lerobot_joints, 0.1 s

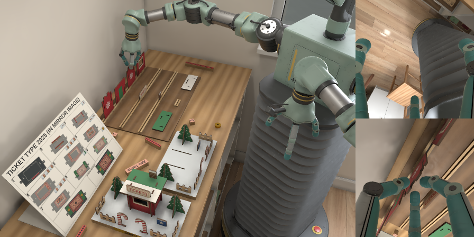R joints 55 87 -69 52 -110 84 0, 306 -796 134, 7 -12 -99, -50 85 -14, 20, tips 0 -18 146, 16 9 147, -15 9 146. L joints 99 27 -74 134 -112 122 -22, 310 89 317, 0 0 -100, 0 -100 0, 142, tips 0 82 147, 71 -41 147, -71 -41 147. Torso joints 395. Base. Camera 1051 421 1053, -48 -56 -67, -76 65 0
{"right_j1.pos": 55.1, "right_j2.pos": 87.2, "right_j3.pos": -68.5, "right_j4.pos": 51.7, "right_j5.pos": -110.5, "right_j6.pos": 84.5, "right_j7.pos": -0.5, "right_grip.pos": 14, "right_thumb_x.pos": 0.0, "right_thumb_y.pos": -18.1, "right_thumb_z.pos": 146.3, "right_index_x.pos": 15.6, "right_index_y.pos": 9.1, "right_index_z.pos": 147.1, "right_middle_x.pos": -15.3, "right_middle_y.pos": 9.2, "right_middle_z.pos": 146.4, "left_j1.pos": 99.3, "left_j2.pos": 27.2, "left_j3.pos": -73.7, "left_j4.pos": 134.3, "left_j5.pos": -111.8, "left_j6.pos": 122.1, "left_j7.pos": -22.3, "left_grip.pos": 100, "left_thumb_x.pos": 0.0, "left_thumb_y.pos": 82.0, "left_thumb_z.pos": 146.6, "left_index_x.pos": 71.1, "left_index_y.pos": -41.0, "left_index_z.pos": 146.5, "left_middle_x.pos": -71.1, "left_middle_y.pos": -41.0, "left_middle_z.pos": 146.5, "t1.pos": 395.5, "forward.pos": 0.0, "left.pos": 0.0, "turn_left.pos": 0.0}

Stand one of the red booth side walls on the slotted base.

{"right_j1.pos": 52.1, "right_j2.pos": 85.9, "right_j3.pos": -69.6, "right_j4.pos": 50.2, "right_j5.pos": -106.6, "right_j6.pos": 80.0, "right_j7.pos": 0.5, "right_grip.pos": 7, "right_thumb_x.pos": 0.0, "right_thumb_y.pos": -14.2, "right_thumb_z.pos": 146.3, "right_index_x.pos": 10.7, "right_index_y.pos": 6.1, "right_index_z.pos": 146.1, "right_middle_x.pos": -11.9, "right_middle_y.pos": 6.8, "right_middle_z.pos": 146.4, "left_j1.pos": 99.3, "left_j2.pos": 27.2, "left_j3.pos": -73.7, "left_j4.pos": 134.4, "left_j5.pos": -111.8, "left_j6.pos": 122.1, "left_j7.pos": -22.3, "left_grip.pos": 100, "left_thumb_x.pos": 0.0, "left_thumb_y.pos": 82.0, "left_thumb_z.pos": 146.6, "left_index_x.pos": 71.1, "left_index_y.pos": -41.1, "left_index_z.pos": 146.5, "left_middle_x.pos": -71.1, "left_middle_y.pos": -41.0, "left_middle_z.pos": 146.5, "t1.pos": 395.4, "forward.pos": 0.0, "left.pos": 0.0, "turn_left.pos": 0.0}
